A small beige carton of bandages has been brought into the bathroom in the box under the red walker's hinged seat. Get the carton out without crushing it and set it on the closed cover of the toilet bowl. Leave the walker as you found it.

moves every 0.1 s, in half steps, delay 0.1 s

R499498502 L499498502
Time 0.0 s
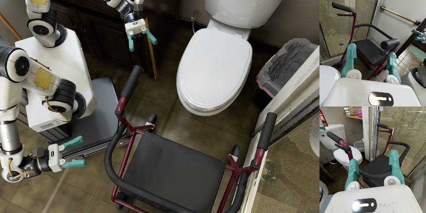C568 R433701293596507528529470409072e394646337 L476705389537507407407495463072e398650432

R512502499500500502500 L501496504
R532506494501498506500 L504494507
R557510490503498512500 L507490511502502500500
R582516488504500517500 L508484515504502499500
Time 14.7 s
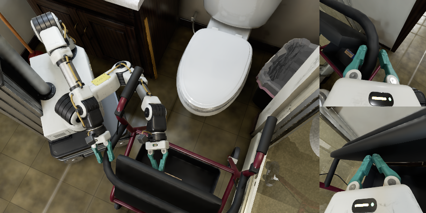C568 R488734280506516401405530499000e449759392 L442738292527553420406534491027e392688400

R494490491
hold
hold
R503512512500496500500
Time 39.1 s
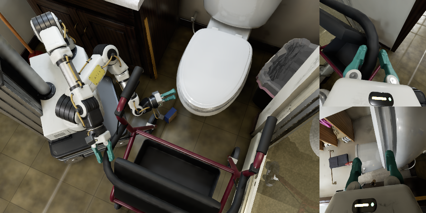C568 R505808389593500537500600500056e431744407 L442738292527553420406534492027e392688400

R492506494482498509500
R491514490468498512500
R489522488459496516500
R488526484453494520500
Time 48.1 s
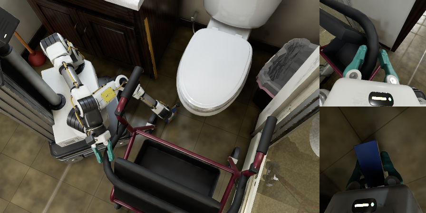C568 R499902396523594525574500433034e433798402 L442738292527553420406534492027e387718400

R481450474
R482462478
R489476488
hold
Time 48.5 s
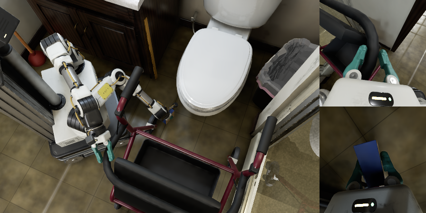C568 R495893391523594525574500433034e431792405 L442738292527553420406534492027e387718400

hold
hold
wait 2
R499486480498504500500
R499470461497508503500
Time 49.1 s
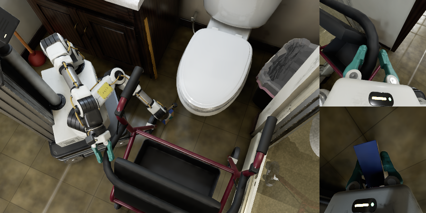C568 R495893391523594525574500433034e431792405 L442738292527553420406534492027e387718400

R501452444495512505500
R503436436495516505500
R505426437495520505500
R509418444495522505500
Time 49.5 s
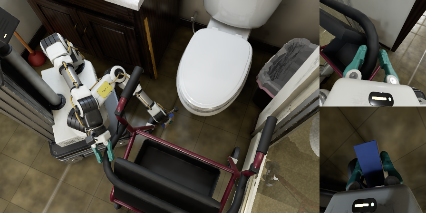C568 R496881378522596520566500425034e433784405 L442738292527553420406534492027e387718400

R513414454497522503500
R517408459499524502500e502450500
R517406467500524500500
R518406473500522500500
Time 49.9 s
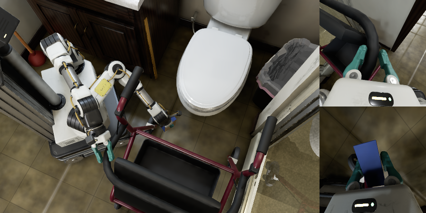C568 R499863369523596514553500415034e434773405 L442738292527553420406534492027e387717400

R517404475500522500500
R517402477500522498500
R517402484501520498500e489458497
R515400484501518498500
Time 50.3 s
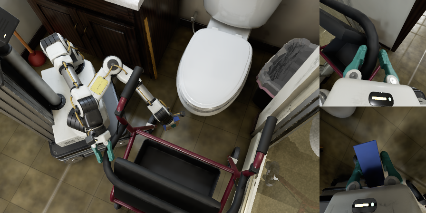C568 R502843364526596511538500408034e432762405 L442738292527553420406534492027e387717400

R516402488501518496500
R516402490501518496500
R517400492501518496500
R517402496501518496500
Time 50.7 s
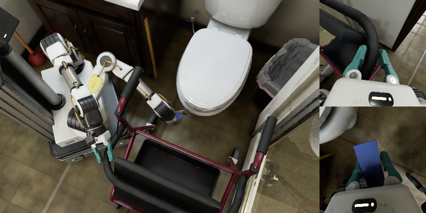C568 R505822361530595508525500403034e429753403 L442738292527553420406534492027e387718400

R519402502499518496500e489482497
R522404505500518498500e493488498
R526404512500518498500
R531408519501518498500
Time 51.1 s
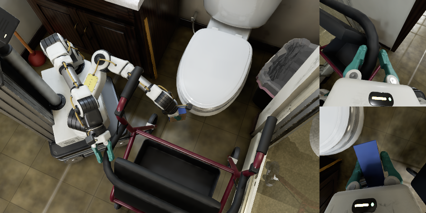C568 R510801361533594504512500401034e427749402 L442738292527553420406534492027e387718400

R537418534500516498500
R542428545500516498500
R547442558500514498500
R550456568501512498500
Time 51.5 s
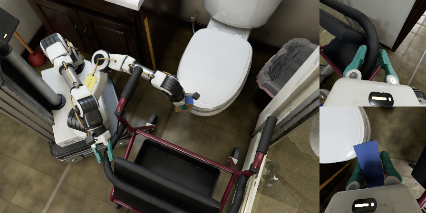C568 R519784369534594499499500400034e430749400 L442738292527553420406534492027e387718400

R552470578502508500500
R553480582500506500500
R553492582500504498500
R551502584501502498500
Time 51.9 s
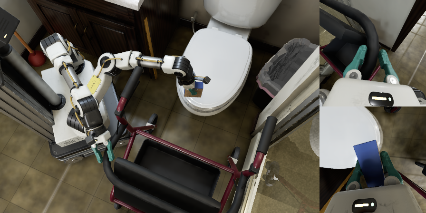C568 R530779386533594497492499400034e439751396 L442738292527553420406534492027e387718400

R549514585
R546528579
R536550565501494498500
R526566549
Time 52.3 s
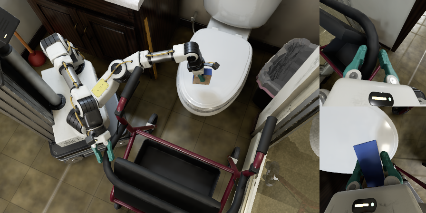C568 R540783402533594496492499400034e449757390 L442738292527553420406534492027e387718400

R515564529502494500500
R505550513
R499526504
hold
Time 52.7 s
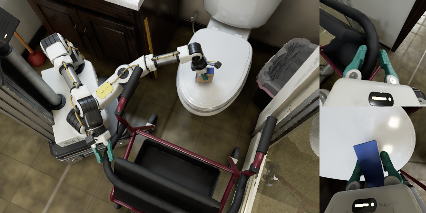C568 R543796408533594498495500400034e450762390 L442738292527553420406534492027e387718400

R498498500
hold
hold
R500502500
R500506500
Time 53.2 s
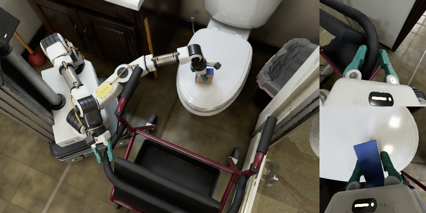C568 R543796408534594498495500400034e450762390 L442738292527553420406534492027e387718400

R498508500
R498508500
R498508500
R498510500
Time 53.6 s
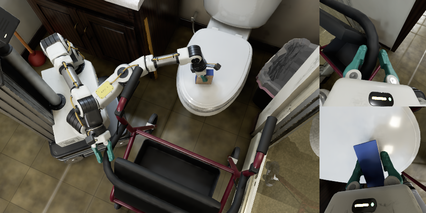C568 R543798408534594498495500400034e450763391 L442738292527553420406534492027e387718400

R498496500 L498498500500500500500
hold
hold
hold
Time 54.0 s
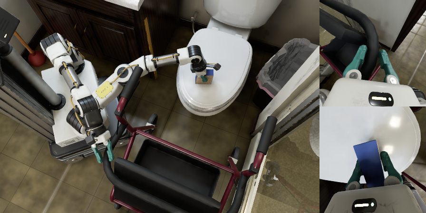C568 R543798408534594498495500400034e450763391 L442738292527554420406534492027e387718400

hold
hold
R498498500
R498500500500500500534
hold
R500500500
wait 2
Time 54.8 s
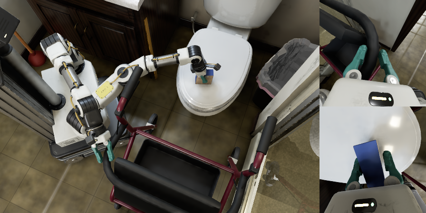C568 R543799408534594498495500400068e450763391 L442738292526554420406534492027e387718400

hold
R496494501
R496474501500500498500
R493450498499502496500
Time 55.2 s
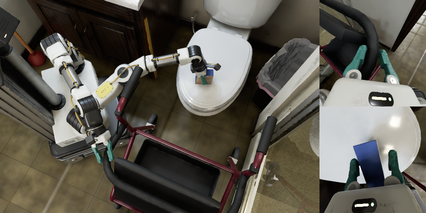C568 R543797408534594498495500400068e450762391 L442738292526554420406534492027e387718400

R491424488501508494500
R489410474500516490500
R490410449498524484500
R489426429495526481500
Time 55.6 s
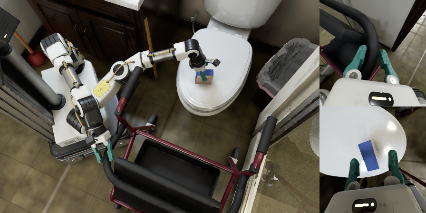C568 R541780401541591494484500401068e446755392 L442738292526554420406534492027e387718400

R488438410492528477500
R488450402492530477500
R487456396491530480500
R489460394489530480500
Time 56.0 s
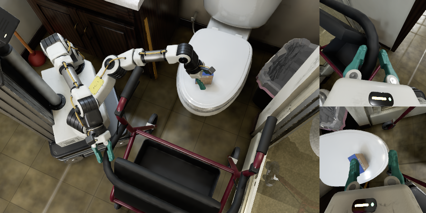C568 R539768381552583480464500407068e438753397 L442738292526554420406534492027e387718400

R488464392489530480500
R488466390487530481500
R486466390485530481500
R486466390486532483460
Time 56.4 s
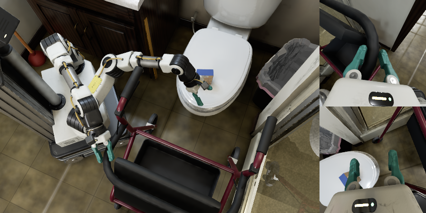C568 R536761357557573461444500417068e438754398 L442738292526554420406534492027e387718400

R486468390486532483460
R486468390486532483460
R485466395484532485500
R482466393485534487460
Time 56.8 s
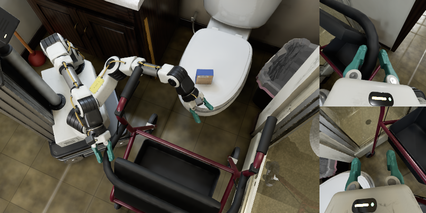C568 R534754334553561441426499432037e443757396 L442738292526554420406534492027e387718400

R481466398485532489463
R481464398485532489500
R478462400486534491500
R474460403486534491500
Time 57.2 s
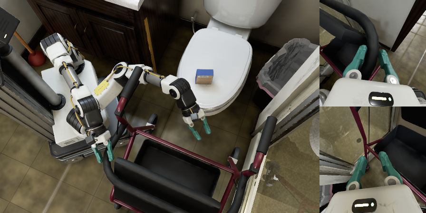C568 R530747311540551424412499453012e451759388 L442738292526554420406534492027e387718400

R468454403484534492500
R465450406486532493500
R460446411486532495500
R454440412486530495500
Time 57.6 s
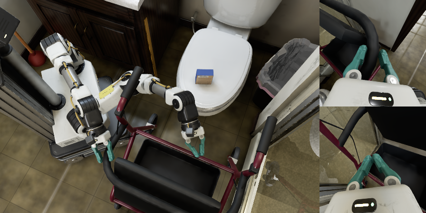C568 R522737291522541412403500476000e459759377 L442738292526554420406534492027e387718400

R449438418488528495500
R445436425489526497500
R439436428489524497500
R437440429491520496500
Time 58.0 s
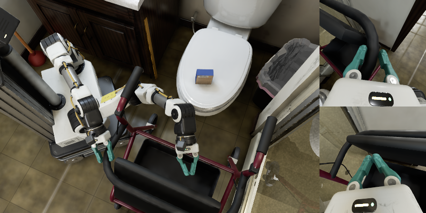C568 R511724273505533406400501496000e463754364 L442738292526554420406534492027e387718400

R435454429491518498500
R438468431491516498500
R454492447496510499500
R471512466498504499500
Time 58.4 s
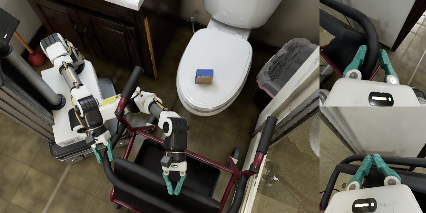C568 R499717259494529405400503507000e463752356 L442738292526554420406534492027e387718400

R486512483
hold
hold
hold
R504514517502500500500
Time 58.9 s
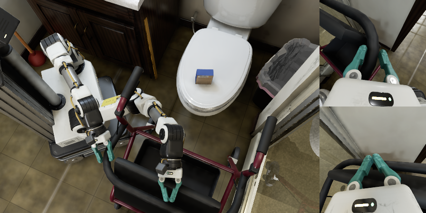C568 R497719257494529404400503507000e464753356 L442738292526554420406534492027e387718400

R513530536504498501500
R522540554506498501500
R526544566508496500500
R527552570513496501500
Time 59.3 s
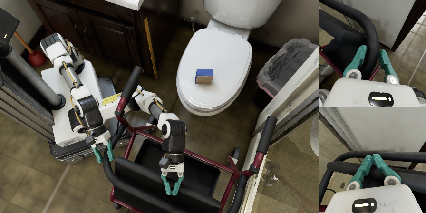C568 R501725266496531405400503506000e464758365 L442738292526554420406534492027e387718400

R526560566515496501500
R527566561513496501500
R528568557513496503500
R528572557513496503500
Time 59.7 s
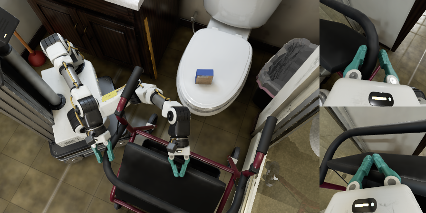C568 R507737280499539408400503502000e462763374 L442738292526554420406534492027e387718400

R524572556513494501500
R522574554513494501500
R520574549513496501500
R520576547513496501500
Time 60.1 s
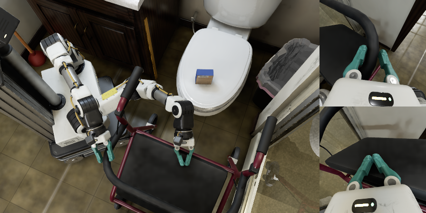C568 R513753292503547412400502498000e459770381 L442738292526554420406534492027e387718400

R519578543513494503500
R515578537513494503500
R512578532513494501500
R510562522510496500500
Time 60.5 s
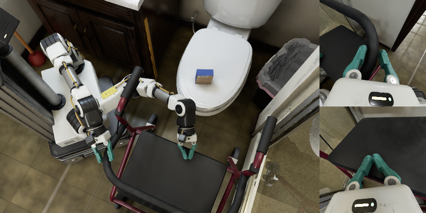C568 R517770300505555416400501494000e456776386 L442738292526554420406534492027e387718400

R506542515506496501500
R502522508504498501500
R499510504
R499504502
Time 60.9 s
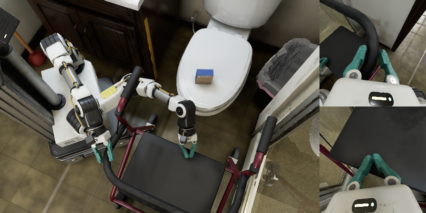C568 R518779303507558419400501492000e455778387 L442738292526554420406534492027e387718400

R499504502
R499504502
R500504502
R500504502502500500500
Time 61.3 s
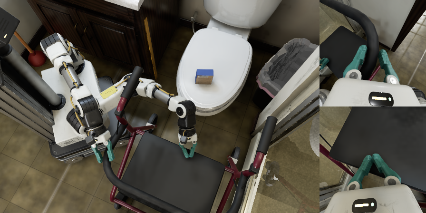C568 R518780303507558419400501492000e455779388 L442738292526554420406534492027e387718400

hold
R500504502
hold
hold
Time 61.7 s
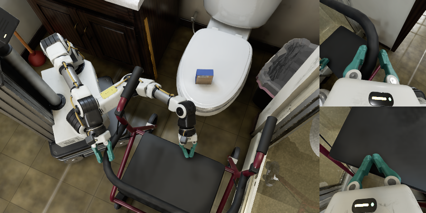C568 R518780303507559419400501492000e455779387 L442738292526554420406534492027e387718400

R501488504 L498498500500500500540
R502468508502498500540 L498498500500500500540
R505444519500498500540 L498498500500500500540
R512432534500496500540 L498498500500500500540
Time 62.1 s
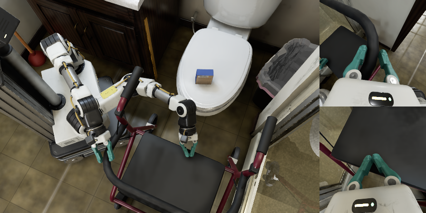C568 R518776305507559420400501492000e455775387 L442738292526554420406534492027e387718400

R518436549500496500540 L498498500500500500540
R520450555500496500540 L497496503
R518466549500496500535 L491482513
R513478536502496500500 L483466525e480486519
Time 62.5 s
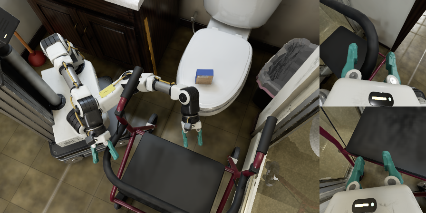C568 R523764315509559420401500489040e455769387 L442737292526554420406534492067e386717401

R507488519 L473444540500502498500e470480530
L468432547e470478538
R498498500 L474440543e480484536
L480458529500500500500
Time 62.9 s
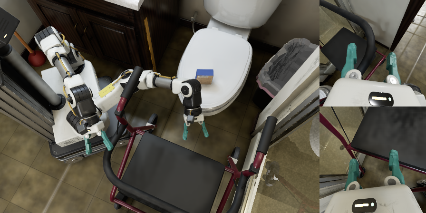C568 R524763318510560421401501487072e455768387 L436725301526553419407535493072e381713408

L489478515
L495490505
hold
hold
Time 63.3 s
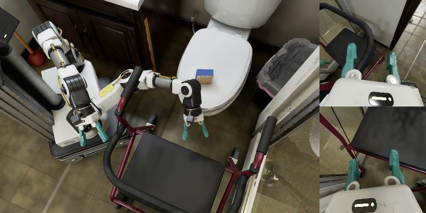C568 R524763318511560421401501487072e455768387 L435721303526553419407535493072e380712410

hold
hold
hold
R498496500
